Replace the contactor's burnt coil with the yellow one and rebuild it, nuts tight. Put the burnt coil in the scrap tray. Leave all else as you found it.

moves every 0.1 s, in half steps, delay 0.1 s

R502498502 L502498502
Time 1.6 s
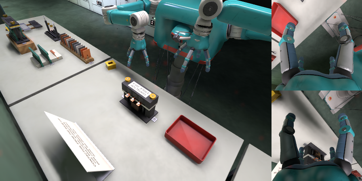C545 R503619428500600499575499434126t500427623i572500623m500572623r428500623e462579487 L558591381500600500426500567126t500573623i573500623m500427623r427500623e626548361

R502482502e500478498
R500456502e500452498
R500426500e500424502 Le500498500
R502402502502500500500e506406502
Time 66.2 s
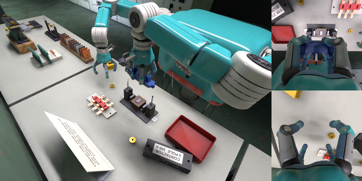C545 R458634427500600500533500406088t500449623i550500623m500551623r449500623e468564497 L504590353500600500400500500042t500527623i528500623m500471623r471500623e556550305

R513496625500478498500 L498462388e547476453
R512496615500482498500 L500480384e543494453
R508496590500488500500 L500502380
R504496556500494500500 L498518382
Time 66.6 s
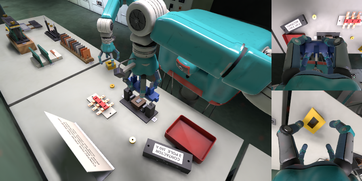C545 R460633451500600500546500411088t500449623i550500623m500551623r449500623e485554514 L503586328500600500400500500042t500527623i528500623m500471623r471500623e565548295

R504498528 L498540388
R501498510502498500500 L497558398
L498576412
L499590428
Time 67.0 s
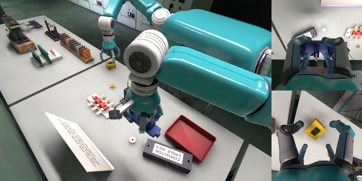C545 R460633455500600500547500412088t500449623i550500623m500551623r449500623e487552516 L502599306500600500400500500042t500527623i528500623m500471623r471500623e571556287

L500602448
R502498500 L501610462
L501614480
L499616492
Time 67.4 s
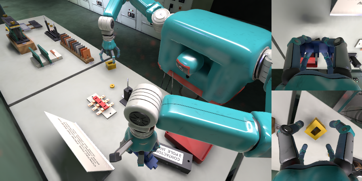C545 R460633454500600500547500412088t500449623i550500623m500551623r449500623e487552516 L502623297500600500400500500042t500527623i528500623m500471623r471500623e573568283

L500608500
L502596502
L502568502
L502542502
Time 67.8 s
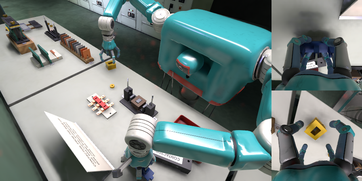C545 R460633454500600500547500412088t500449623i550500623m500551623r449500623e487552516 L502644297500600500400500500042t500527623i528500623m500471623r471500623e573580284

L502526502
L500518500
L500508500
hold
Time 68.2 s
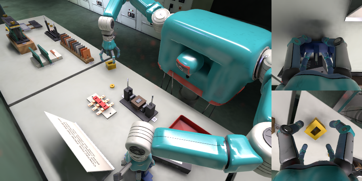C545 R460633454500600500547500412088t500449623i550500623m500551623r449500623e487552516 L502649297500600500400500500042t500527623i528500623m500471623r471500623e572582284

hold
hold
hold
R500498500
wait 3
Lt500493498i490500497m500511497r510500497
Lt500499500i499500500m500501500r501500500
Lt500501500i501500500m500499500r499500500
Lt500502500i502500500m500498500r498500500
Lt500503500i503500500m500497500r497500500
L502492500t500509500i508500500m500492500r492500500
